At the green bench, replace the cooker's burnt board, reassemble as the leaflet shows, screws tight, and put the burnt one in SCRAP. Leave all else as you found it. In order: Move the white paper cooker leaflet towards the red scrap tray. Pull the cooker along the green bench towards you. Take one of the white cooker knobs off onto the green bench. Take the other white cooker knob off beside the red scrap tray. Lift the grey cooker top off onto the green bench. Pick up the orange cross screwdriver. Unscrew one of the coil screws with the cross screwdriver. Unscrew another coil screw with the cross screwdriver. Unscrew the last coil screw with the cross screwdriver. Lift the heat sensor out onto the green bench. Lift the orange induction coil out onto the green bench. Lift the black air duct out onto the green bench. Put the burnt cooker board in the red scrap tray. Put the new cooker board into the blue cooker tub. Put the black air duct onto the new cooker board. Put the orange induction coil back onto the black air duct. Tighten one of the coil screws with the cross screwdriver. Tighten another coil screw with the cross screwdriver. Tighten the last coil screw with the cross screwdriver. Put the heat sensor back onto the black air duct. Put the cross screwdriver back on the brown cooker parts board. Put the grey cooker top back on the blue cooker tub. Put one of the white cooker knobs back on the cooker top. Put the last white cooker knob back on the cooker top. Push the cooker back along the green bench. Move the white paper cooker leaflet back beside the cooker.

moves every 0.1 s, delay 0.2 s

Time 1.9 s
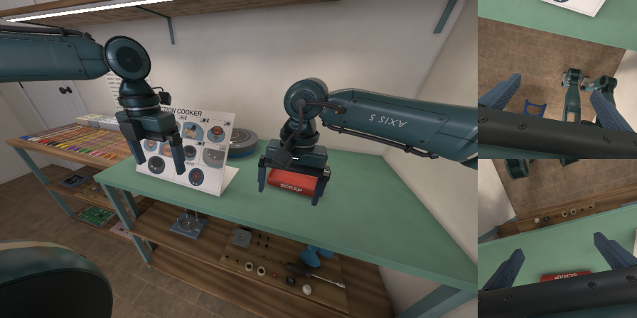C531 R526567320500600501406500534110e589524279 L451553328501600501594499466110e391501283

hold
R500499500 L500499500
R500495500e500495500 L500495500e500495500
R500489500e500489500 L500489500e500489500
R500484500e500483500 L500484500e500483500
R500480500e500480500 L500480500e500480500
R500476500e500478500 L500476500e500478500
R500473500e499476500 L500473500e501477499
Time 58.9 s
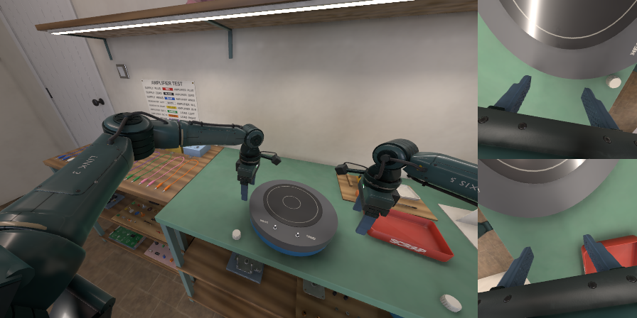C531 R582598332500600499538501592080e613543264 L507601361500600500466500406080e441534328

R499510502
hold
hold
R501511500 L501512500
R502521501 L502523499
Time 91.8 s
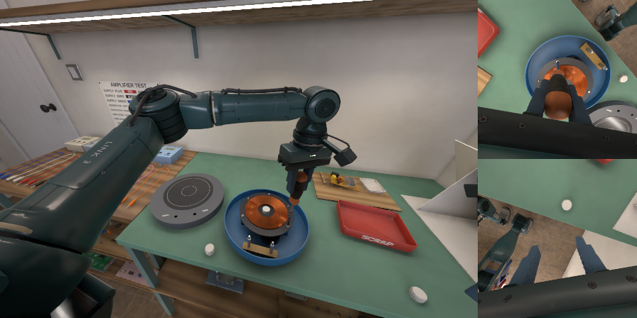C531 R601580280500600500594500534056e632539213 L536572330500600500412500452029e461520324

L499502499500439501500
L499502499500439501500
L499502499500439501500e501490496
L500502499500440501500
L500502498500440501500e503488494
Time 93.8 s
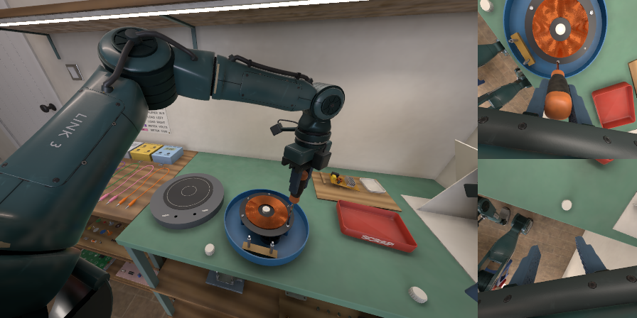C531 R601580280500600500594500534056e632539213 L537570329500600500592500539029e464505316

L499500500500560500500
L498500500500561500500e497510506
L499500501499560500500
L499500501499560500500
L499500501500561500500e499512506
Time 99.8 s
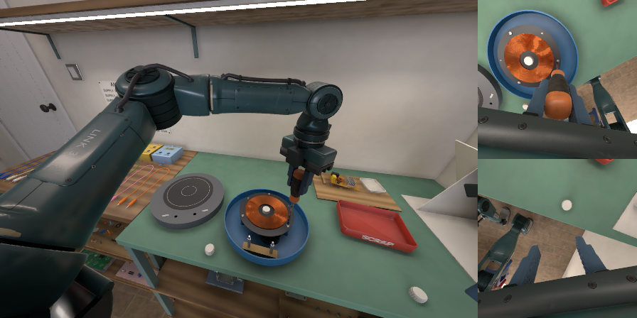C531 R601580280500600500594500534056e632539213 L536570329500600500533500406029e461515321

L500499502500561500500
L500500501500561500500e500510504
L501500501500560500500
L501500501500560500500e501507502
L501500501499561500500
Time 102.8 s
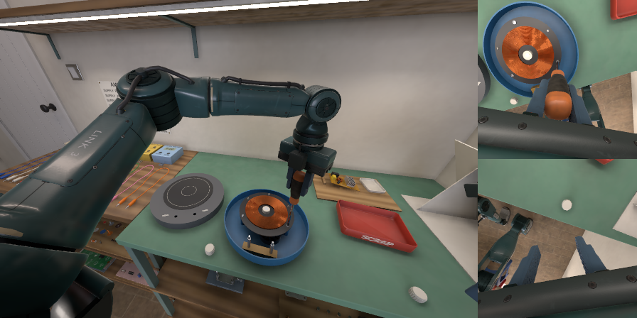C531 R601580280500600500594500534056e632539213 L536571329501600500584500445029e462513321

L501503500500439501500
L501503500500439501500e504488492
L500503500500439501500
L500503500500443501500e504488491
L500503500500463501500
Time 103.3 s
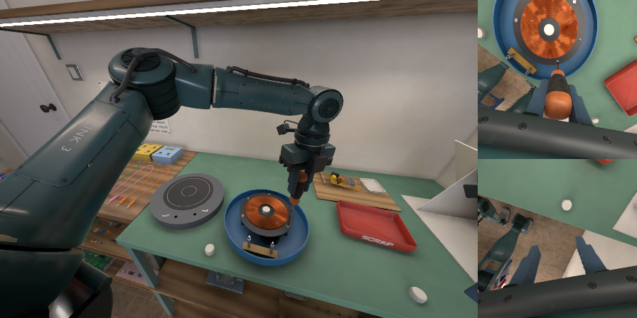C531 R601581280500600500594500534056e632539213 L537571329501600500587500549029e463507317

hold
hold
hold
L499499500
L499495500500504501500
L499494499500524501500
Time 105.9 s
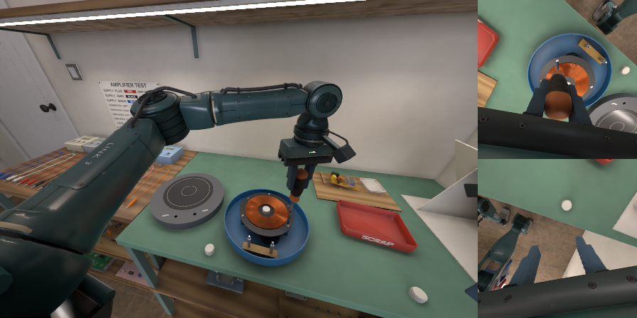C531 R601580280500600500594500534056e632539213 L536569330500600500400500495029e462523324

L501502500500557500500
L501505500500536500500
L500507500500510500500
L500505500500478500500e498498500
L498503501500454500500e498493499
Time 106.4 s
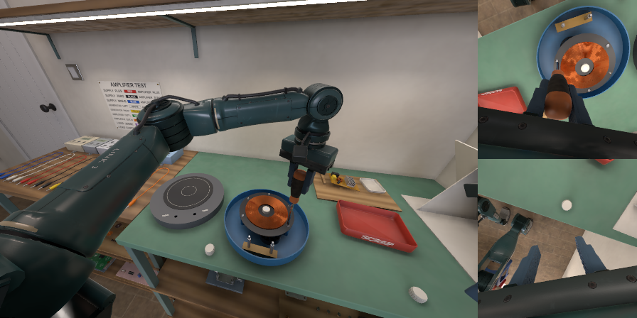C531 R601580280500600500594500534056e632539213 L537571330500600500430500571029e463528325

L498502501500442500500
L498502500500439500500
L499502500501438501500e499493498
L499502499500438501500
L499502499500439501500e499492498
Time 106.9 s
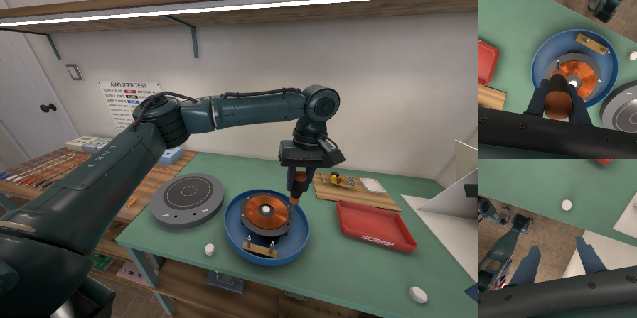C531 R601580280500600500594500534056e632539213 L536571330501600500401501484029e462524325

L498502499500439500500
L499502499500439500500e499490497
L499502499500439501500
L500502498500439501500
L500502498501439501500e500490496
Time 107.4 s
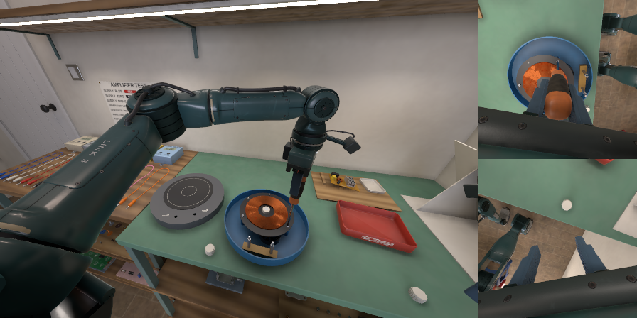C531 R601580280500600500594500534056e632539213 L536571330500600500469500405029e461520323

L500502498501439501500
L500502499500439500500e501489496
L500502499500439500500
L500502499500438500500e502489495
L501502499500439501500
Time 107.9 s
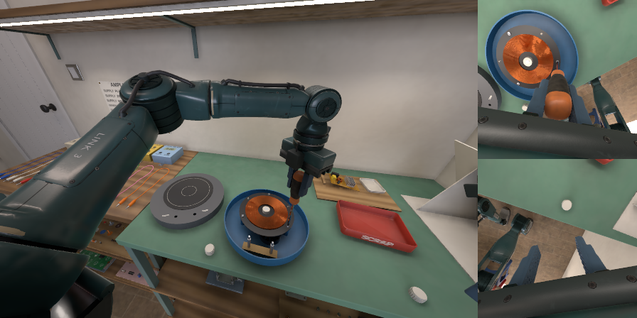C531 R601580280500600500594500534056e632539213 L536571329500600500570500429029e461515322

L501503500500439501500e504489494
L501503500500439501500
L501503500500439501500e504487492
L501503500500440501500
L500502500501443501500
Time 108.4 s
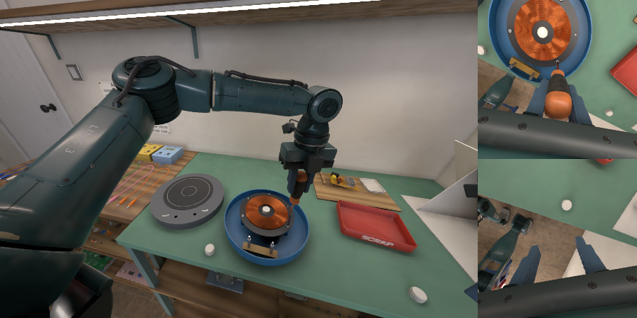C531 R601580280500600500594500534056e632539213 L537571329501600500596500529029e463509318

L500499500500463501500
L499495500500489501500
L499494500500521500500e499500500
L499495499500546500500e498505504
L499499499500558500500e497510507
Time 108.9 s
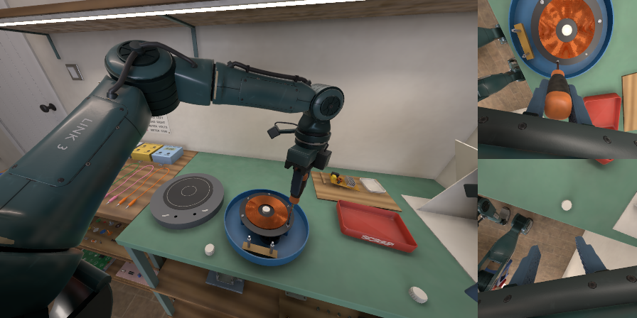C531 R601580280500600500594500534056e632539213 L537570329500600500576500565029e463506316

L499500499499560500500
L499500500499560500500e497512507
L498499501500560500500
L499500501500561500500
L499500500500561500500e499511505
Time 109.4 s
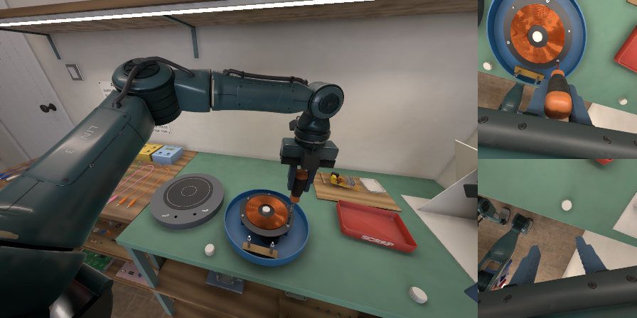C531 R601581280500600500594500534056e632539213 L536570329500600500594500465029e462512320

L499500501500560500500
L499500501500560500500e499508503
L499500502500561501500
L500500501500560501500
L501500501499559500500e501508503
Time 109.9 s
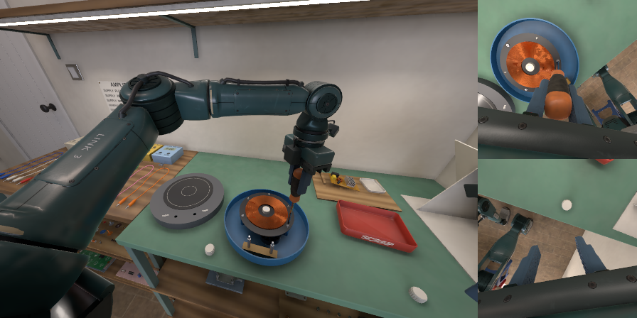C531 R601580280500600500594500534056e632539213 L536569329500600500522500402029e461516322

L501500501499559500500
L500499501500560500500
L501500501500560500500e501508502
L501500501500561500500
L502500501500560500500e502505501
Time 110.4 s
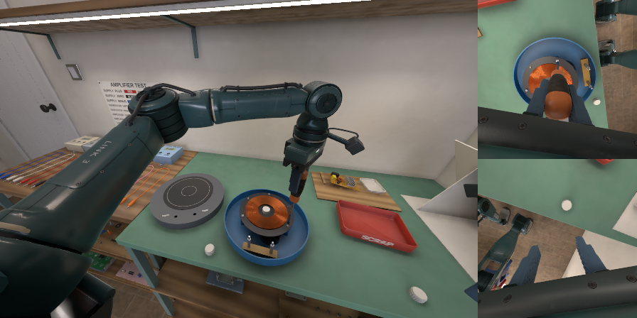C531 R601580280500600500594500534056e632539213 L536569330500600500417500444029e462522324

L502500500499561500500
L501500500499561500500
L501501500500560500500e501507502
L501501500500556500500
L501500499500536500500
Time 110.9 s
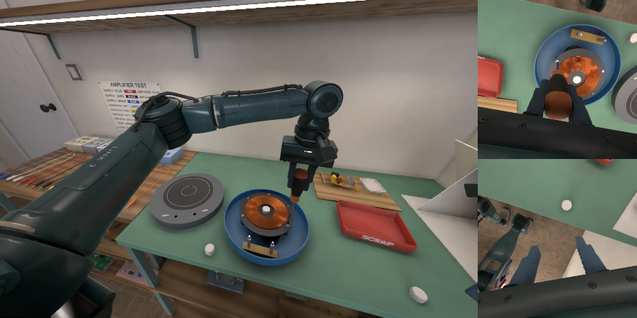C531 R601580280500600500594500534056e632539213 L537570330500600500407500538029e462526325

hold
hold
L500500500500500500500
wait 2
L500503500
L500506500500496500500
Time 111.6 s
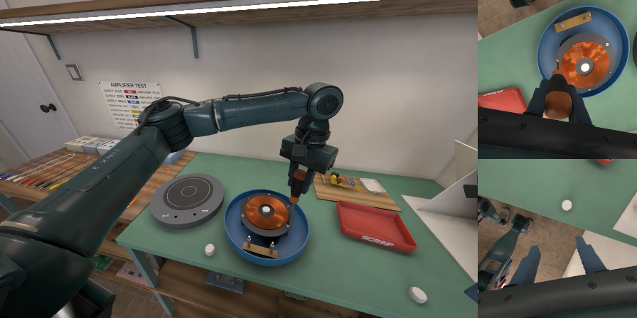C531 R601581280500600500594500534056e632539213 L537570330500600500431500573029e463528325

L499506500500476500500e498499500
L498503501500455500500e497494499
L498502501500444500500
L499502500500441501500
L499502500500439501500e499492498
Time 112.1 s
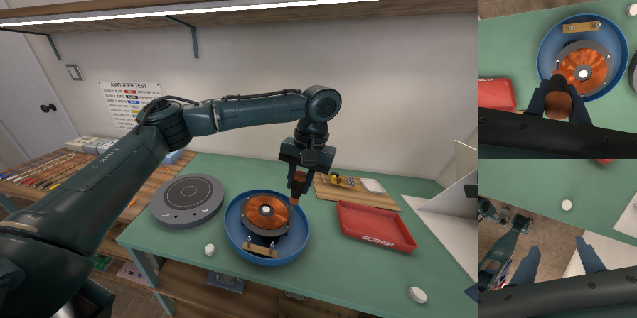C531 R601580280500600500594500534056e632539213 L537571330501600500408501538029e462526325

L498502499501440500500
L498502499501440500500
L499502499500440500500e499493498
L499502500500440501500
L499502499500440501500
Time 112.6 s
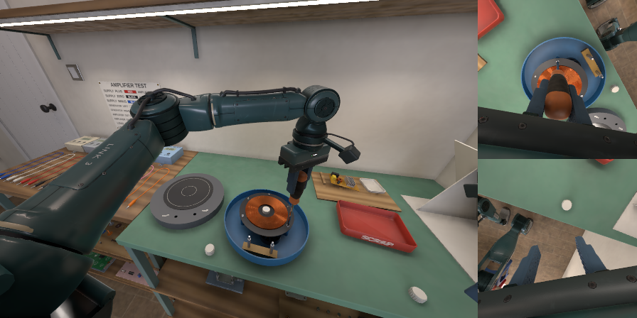C531 R601580280500600500594500534056e632539213 L536571330501600500423501436029e461523324

L499502499500441501500e500491497
L500503499500440500500
L500503498501440501500
L501503498501440501500e502491496
L501503499500440500500
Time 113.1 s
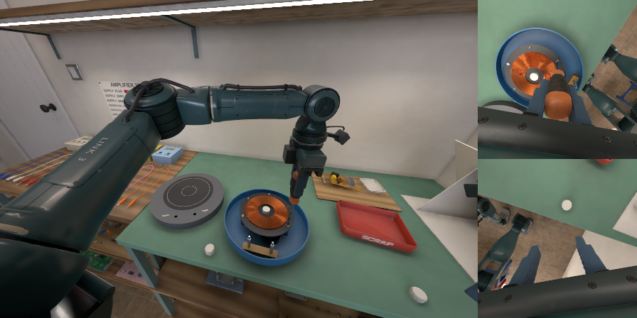C531 R601580280500600500594500534056e632539213 L536571330500600500508500400029e461519323

L500503500500441500500e501490496
L501503500500440500500
L501503500500440501500e503489494
L501503500500440501500
L501503500501441501500
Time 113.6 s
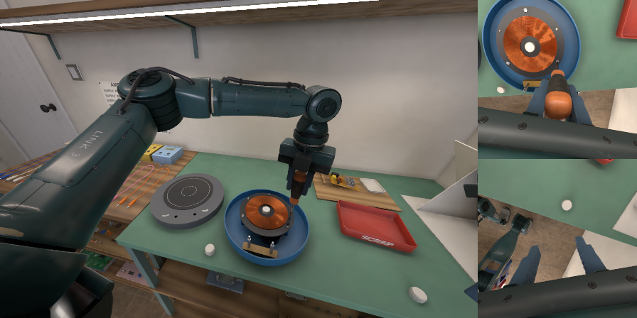C531 R601580280500600500594500534056e632539213 L536571329500600500595500470029e462513320

L501503500501440501500e504488493
L501503501500440500500
L500503501500440500500e504487492
L500503501500445501500
L500503500501465501500
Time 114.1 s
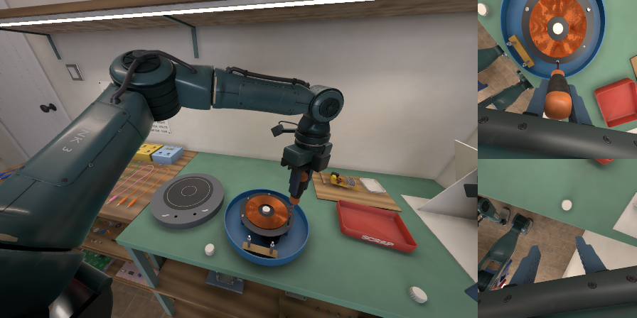C531 R601580280500600500594500534056e632539213 L537571329501600500572500570029e463507317

L500503500500486501500
hold
hold
L499493502500508500500
L498485504500518500500
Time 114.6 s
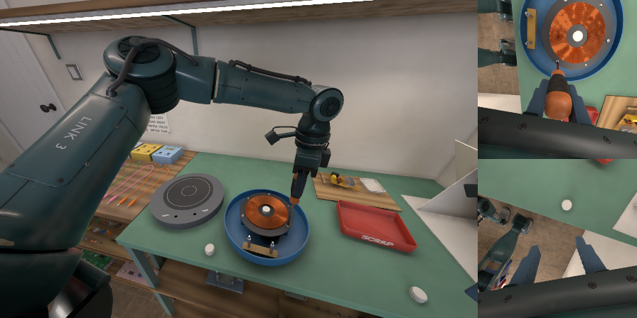C531 R601580280500600500594500534056e632539213 L537571329501600500536500593029e464505316

L497485508500534500500
L497492511500547500500e498508506
L497498513500554500500e498510507
L496498513500555500500e498511507
L496498513500557500500e498513507
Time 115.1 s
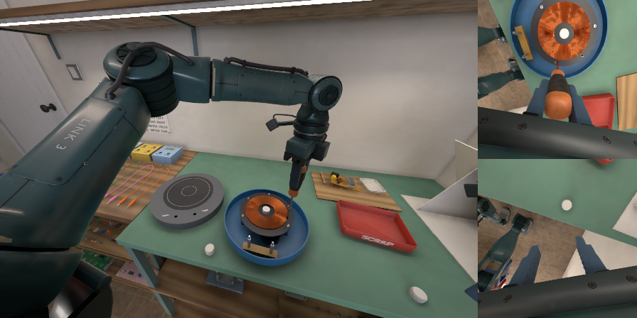C531 R601580280500600500594500534056e632539213 L536566333500600500579500561029e462508318

L496498513500556500500e498512506
L496499513500557501500e499512506
L496498513500556500500e499509505
L496499514499557500500e499510505
L496498514500557500500e500509504
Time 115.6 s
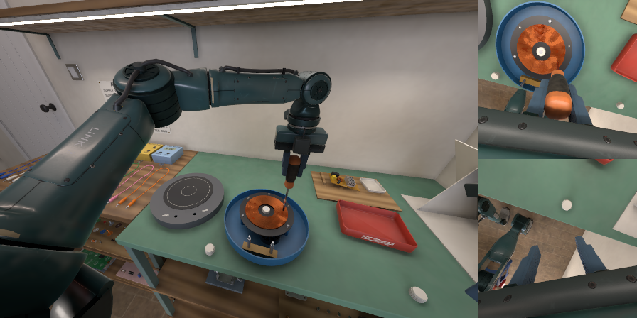C531 R601580280500600500594500534056e632539213 L534566340500600500594500465029e461514321

L496499513500557500500e501509504
L496498513500556500500e500508503
L496498513500556500500e501508503
L496498513500557500500e502507503
L497499513500556500500e502506502
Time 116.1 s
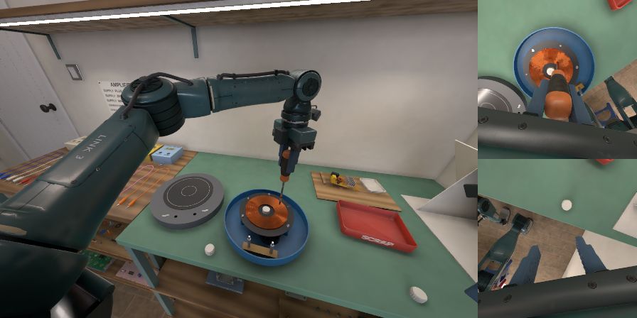C531 R601580280500600500594500534056e632539213 L532565347500600500519500402029e461519323

L497499513500556500500e501504501
L496499513500556500500
L496498513500557500500
L496498513500556500500
L497498513500556500500e504503500
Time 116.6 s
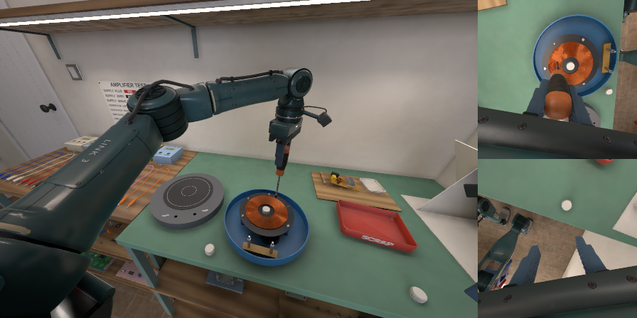C531 R601580280500600500594500534056e632539213 L530564353500600500434500425029e462521324

L496498513500557500500e504500500
L496498513500556500500e504501500
L496498513500556500500e504502500
L497499512500552500500
L498499508500534500500
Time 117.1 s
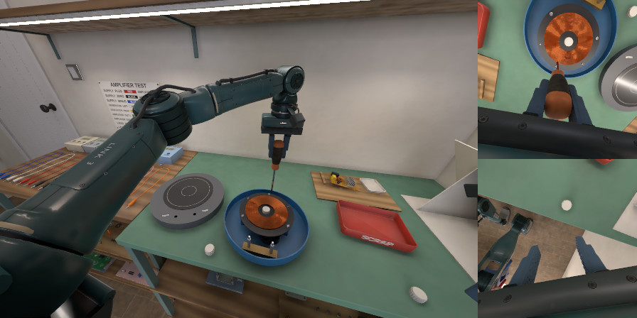C531 R601580280500600500594500534056e632539213 L528563360500600500401500517029e463523324

hold
hold
hold
L503511503
L505522506
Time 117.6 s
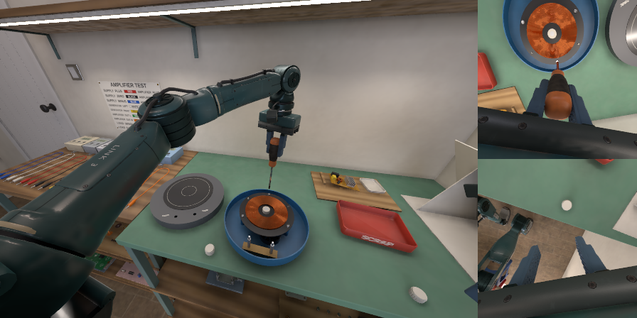C531 R601580280500600500594500534056e632539213 L527563363500600500422500562029e465524324

L504523505
L502514502500496500500
L500508500500477500500
L499505500501455500500e498500501
L499503500501443500500e497497500
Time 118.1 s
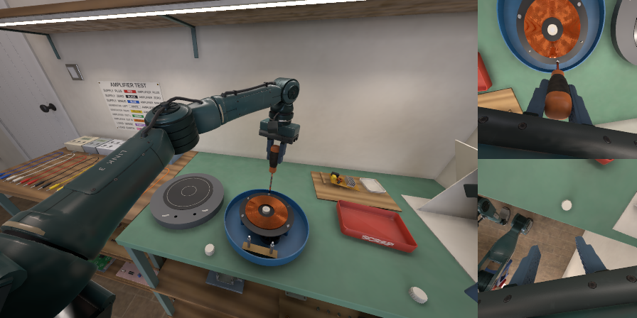C531 R601580280500600500594500534056e632539213 L528571365500600500420500561029e466528325

L499501500500441500500
L499501500500441499500
L499501499500441499500e497497500
L499501499500441500500
L499501499500441500500
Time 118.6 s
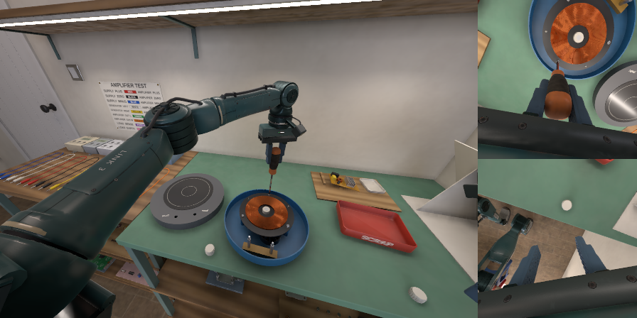C531 R601581280500600500594500534056e632539213 L527572365500600501408500461029e465528325

L499501499500441500500e498497500
L499501499500440500500
L500501499500441500500
L500501498500441500500e499497499
L500501498501440500500
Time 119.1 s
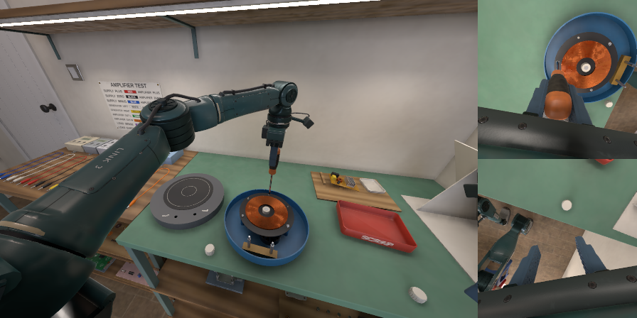C531 R601581280500600500594500534056e632539213 L527572365500600500490500400029e464527325

L500501498500441500500
L501501499500441500500e501496499
L501501499500441500500
L501501499500441500500
L501501499500441500500e501497499
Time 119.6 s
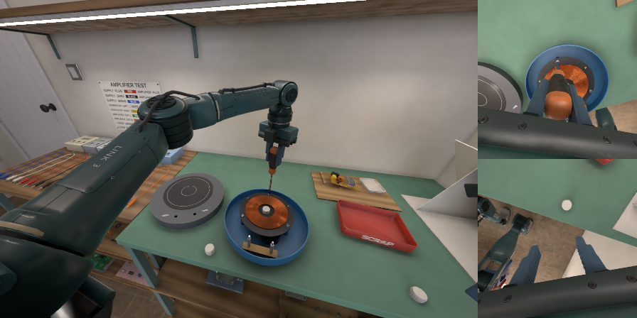C531 R601580280500600500594500534056e632539213 L527572364500600500583500444029e464524324

L501501500500440500500
L501501500500440500500
L501501500500440500500e503495498
L501501500500441500500
L501501500500441500500
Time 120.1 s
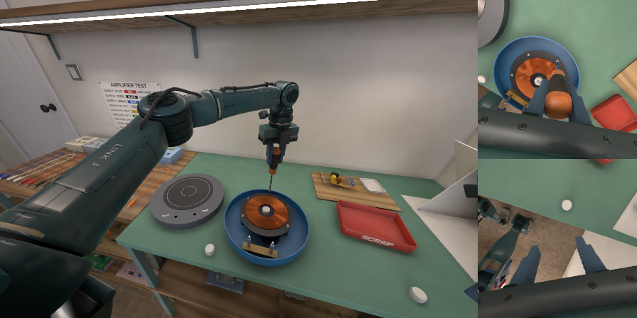C531 R601580280500600500594500534056e632539213 L528572364500600500589500546029e465522323

L501501500500445500500
L501501500499464500500e503497498
L500502500499486500500
hold
hold
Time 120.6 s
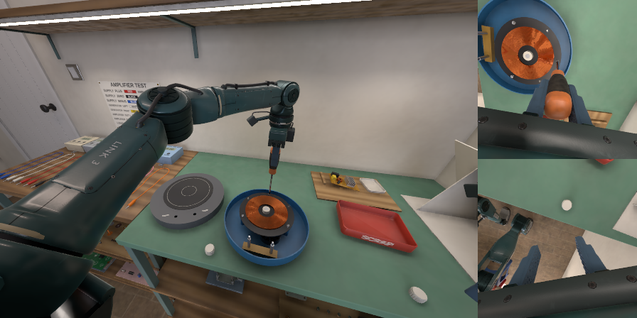C531 R601580280500600500594500534056e632539213 L528572364501600501524499597029e466521323

L500498500
L500495499499504500500
L500494499499524500500
L500495499500547500500
L499499499500558500500e498501501
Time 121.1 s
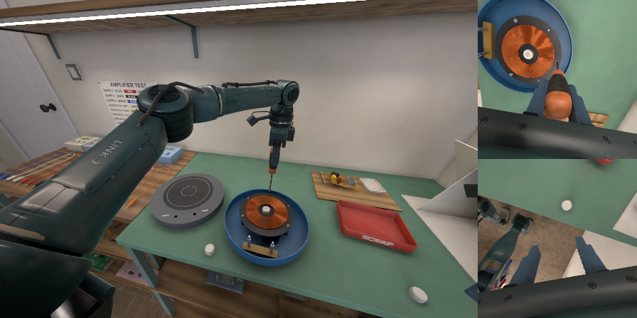C531 R601580280500600500594500534056e632539213 L528571364500600500529500596029e466521322

L498500499499560500500
L498499500499560500500
L499500500500560500500
L499500500500560500500e499502501
L498500500500561500500
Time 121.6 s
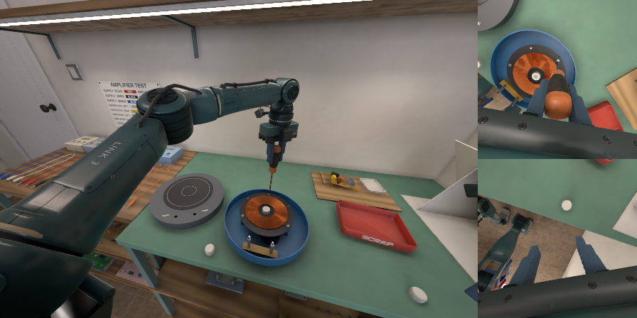C531 R601580280500600500594500534056e632539213 L528570364500600499597500524029e465523324

L498499501500561500500
L499500501499561500500e500503501
L500500501499560500500
L500500501500560500500
L500500502500560500500
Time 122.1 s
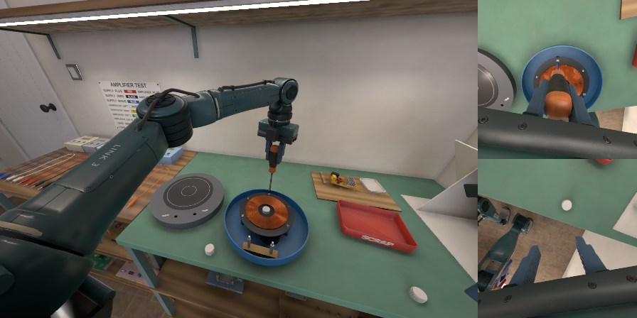C531 R601580280500600500594500534056e632539213 L527570364500600500573500432029e464524324

L500500502500560500500e502501500
L501500501500561500500
L501499501500560500500
L501499501499560500500e502501499
L501499501500560500500
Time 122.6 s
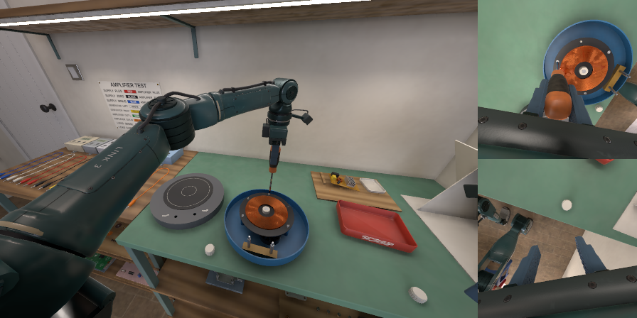C531 R601580280500600500594500534056e632539213 L527570365500600500474500403029e464526324

L501499501500560500500
L501500500500560500500
L501501500499561500500e501502500
L501503500499557500500
L501505500500536500500
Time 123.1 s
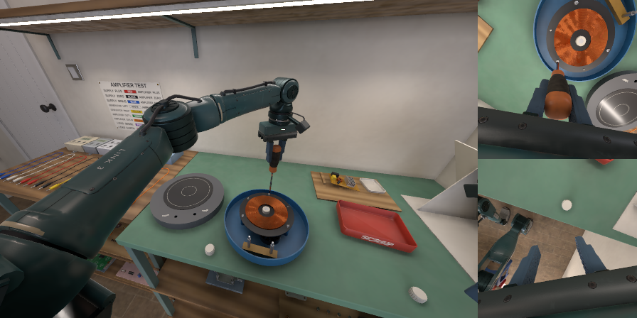C531 R601580280500600500594500534056e632539213 L527570365500600500402500478029e465527325

L501507500500510500500
L500504500500478500500
L499502500500454500500e498498499
L498502500500442500500
L498503500500439500500
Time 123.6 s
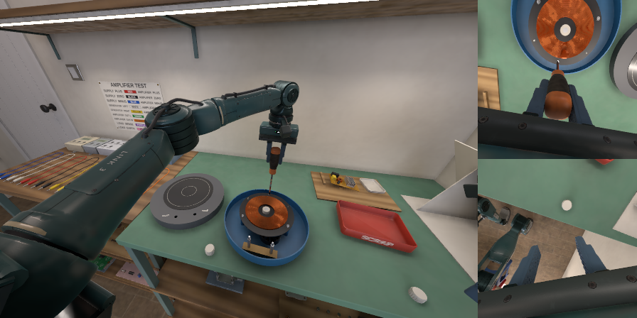C531 R601581280500600500594500534056e632539213 L528572365500600500401500510029e465528325

L499503499500438500500e497498500
L499503499500439500500
L499503499500439500500
L499503499500439500500e499498500
L499503498500438500500
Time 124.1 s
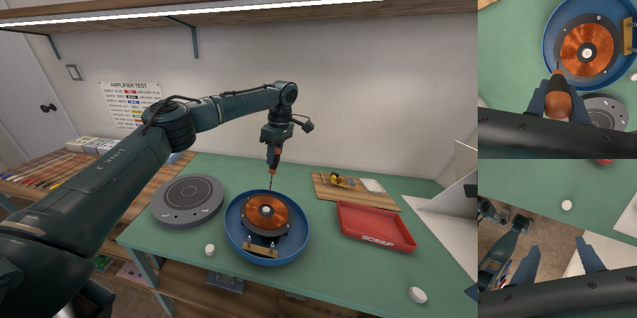C531 R601581280500600500594500534056e632539213 L527572365500600500436500423029e465527325

L500503498500438500500
L500503498500439500500e500497500
L501503498500438500500
L501503498500439500500
L501503499500439500500e501496499
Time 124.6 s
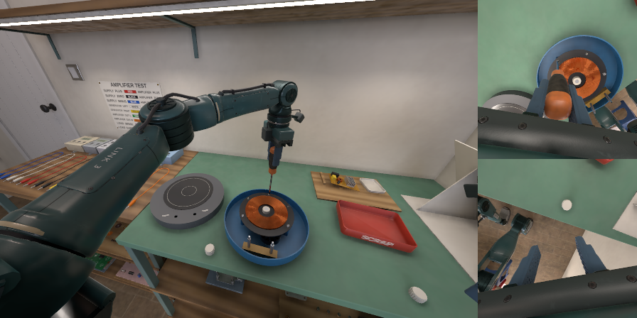C531 R601580280500600500594500534056e632539213 L527572364500600500548500412029e464525324

L501503499500439500500
L501503499500438500500
L501503499500438500500e502497499
L501503500500439500500
L502503500500438500500
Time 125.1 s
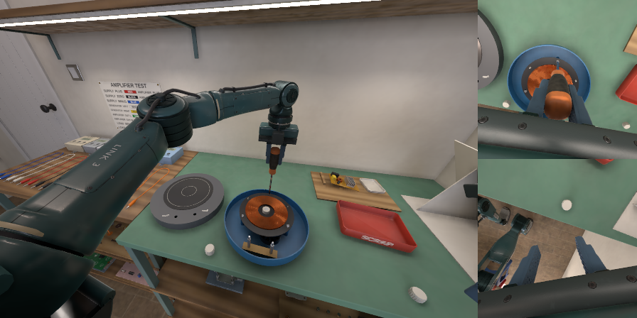C531 R601580280500600500594500534056e632539213 L527572364500600501600500502029e464523324

L501503500500439500500e504496499
L501503501500438500500
L501502501500442500500
L501499500499462500500
L500495500499489500500
